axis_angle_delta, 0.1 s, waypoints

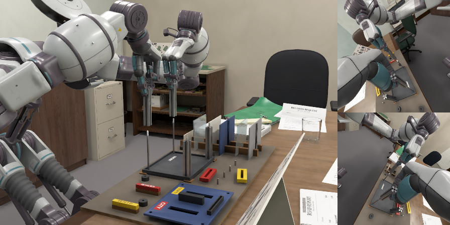R 590 -112 1039, 1 1 -100, 6 100 1, 5, tips 21 40 153, 24 74 155, 9 55 79. L 589 78 1030, 0 -2 -100, -5 100 -2, 5, tips 22 -40 153, 24 -75 155, 9 -56 78. Base. Camera 1177 -1154 1223, -43 88 -21, 90 44 -1

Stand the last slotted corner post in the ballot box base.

right position: -0.4 -0.1 -1.0; rotation: 0.09 0.98 0.19 0.7; gripper: 0.0; thumb: 0.3 1.2 -0.4; index: 0.1 -1.2 -0.3; middle: 0.0 0.0 0.0
left position: 0.0 0.0 0.0; rotation: 0.94 0.33 -0.04 0.1; gripper: 0.0; thumb: 0.1 -1.2 -0.3; index: 0.2 1.2 -0.4; middle: 0.0 0.0 0.0
base: 0.0 0.0 0.0
